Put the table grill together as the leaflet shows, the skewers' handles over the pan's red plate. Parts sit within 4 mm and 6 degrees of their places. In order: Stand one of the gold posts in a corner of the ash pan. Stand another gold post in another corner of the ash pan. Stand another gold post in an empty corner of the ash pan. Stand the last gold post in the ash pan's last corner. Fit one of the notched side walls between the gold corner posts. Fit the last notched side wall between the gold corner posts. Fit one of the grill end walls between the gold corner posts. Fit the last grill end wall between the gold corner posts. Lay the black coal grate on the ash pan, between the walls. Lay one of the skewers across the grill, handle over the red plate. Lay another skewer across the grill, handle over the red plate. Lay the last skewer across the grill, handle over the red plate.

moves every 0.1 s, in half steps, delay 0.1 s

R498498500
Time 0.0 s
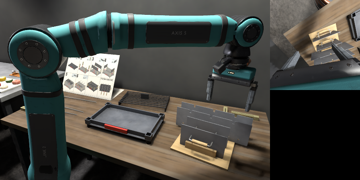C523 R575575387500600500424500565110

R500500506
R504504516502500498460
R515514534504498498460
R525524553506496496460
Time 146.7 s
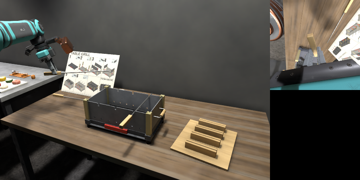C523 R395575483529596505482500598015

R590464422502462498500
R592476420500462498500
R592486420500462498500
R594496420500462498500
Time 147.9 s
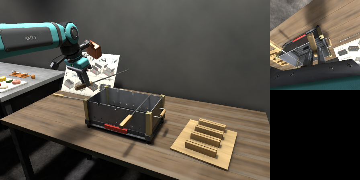C523 R445577441519595524423499563015

R580556428502474498500
R580558430500476498500
R576558432500480498500
R561552444500486498500
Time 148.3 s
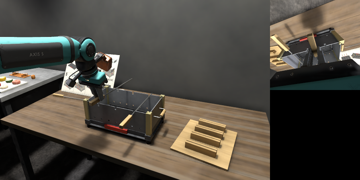C523 R463589426514595527412500547015

R541542461500490498500
R521524479
hold
hold
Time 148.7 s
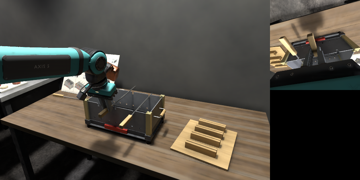C523 R470596419513595528409500541015

hold
R498498498
R498498498502500500500
hold
R500502498502500502500
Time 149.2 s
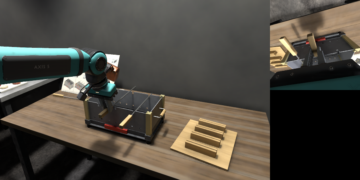C523 R470596419513595528409500541015

R500508498502500504500
R498514498502500504500
R498518498502500504500
R498520498
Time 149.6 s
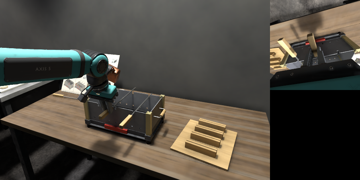C523 R470598419511595529409498541015

R500518498
R502514498
R502508496500502500500
R502504498
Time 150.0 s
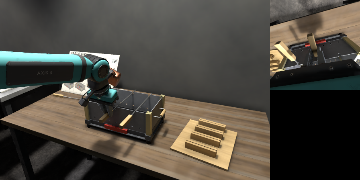C523 R470602419510595529409497541015

hold
hold
R502498498500502500517
hold
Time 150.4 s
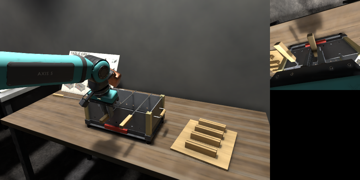C523 R470603419510595529409497542016

hold
R498498498
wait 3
R498486496
R496470498
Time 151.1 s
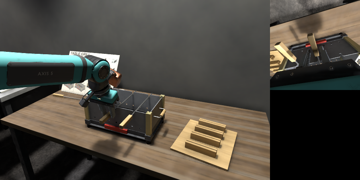C523 R471603419510595529410497543032

R486452508500502500500
R473442527500506500500
R451446551500512500500
R436456572500518498503
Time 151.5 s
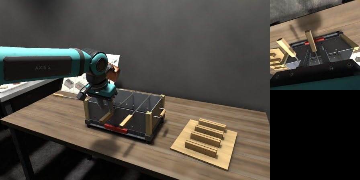C523 R468595421511595529410497544032

R426470586500522500500
R422476590500524500500
R422478590500526500500
R422482590500528500500
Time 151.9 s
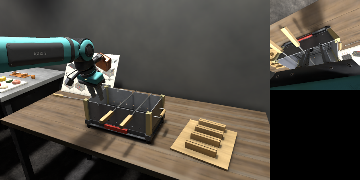C523 R456589436515595527417497556035

R422484588500530502500
R422488590500532502500
R422488588500534502500
R422492590500534500500
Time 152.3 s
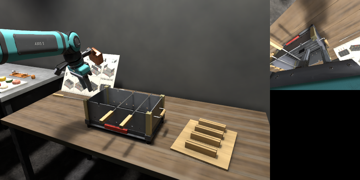C523 R441586453520595522430498571035

R424492588500534500500
R424494588500536500500
R424496588500538502500
R422498588500538502500
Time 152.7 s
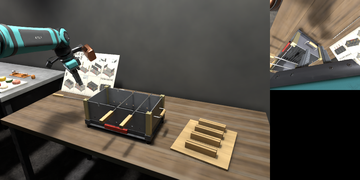C523 R427585470524595517448498585035

R424502588500536500500
R424506586500536500500
R424512586500536500500
R424518586500536502500
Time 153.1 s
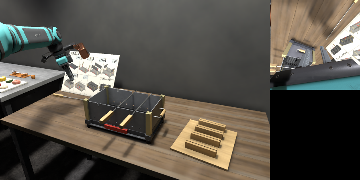C523 R412585488528596510470498595035

R424526584500536502500
R426532584500536500500
R428538582498534500500
R430546580498532500500
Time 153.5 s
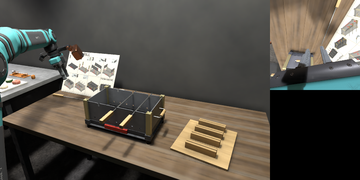C523 R398590504529596503494498600035

R432552576500530502500
R432558574500528502500
R434562574500526502500
R434566574500526500500
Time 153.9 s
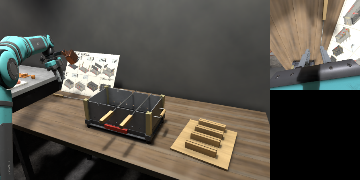C523 R385600520529596496515499599035

R438566572500524500500
R442562565500520500500
R453556549500512500500
R469546533500508500500
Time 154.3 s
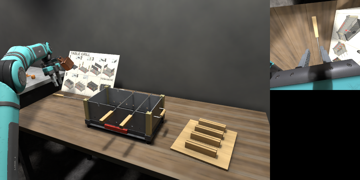C523 R373613534528596491530500595035

R486524514
R496508504
hold
hold
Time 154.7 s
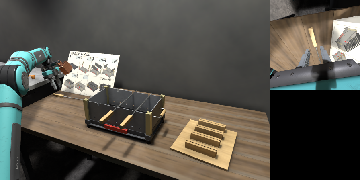C523 R369620539528596490534500594035

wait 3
R502512496
R504528494
R506548494
R504556496500498500500
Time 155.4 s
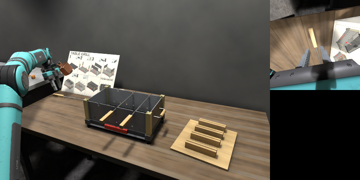C523 R369623538527596490534500594035

R502552498
R500540498
R500522496
R500510496
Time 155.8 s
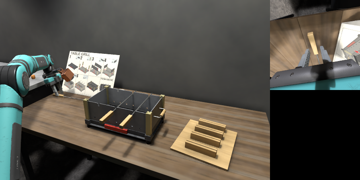C523 R369633538528596490533500594035

R500502498
hold
R500498498500500500465
hold
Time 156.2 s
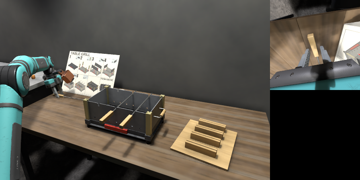C523 R369635538528596490533500594035

hold
hold
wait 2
R502482498
R502466496
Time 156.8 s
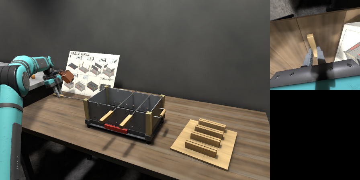C523 R369635538528596490533500594015

R512440484502494500500
R523420467500488500500
R537406449500482500500
R546404437500478498500
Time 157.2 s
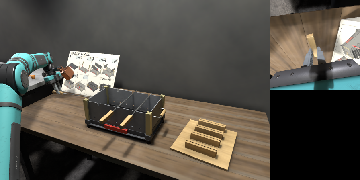C523 R371626536528596492529500596015

R552408431500474498500
R554410427500470498500
R554414425500468498500
R556418421500466498500
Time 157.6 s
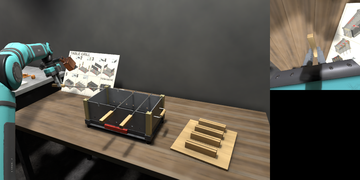C523 R380609524529596496513500599015

R560424416500464498500
R564432414500462498500
R566442410502460500500
R568452406502460500500
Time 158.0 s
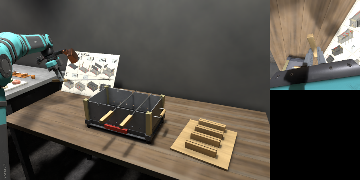C523 R391595509530595503489500599015

R570462402502458498500
R570472402500458498500
R572484402500458498500
R571490400500460498500
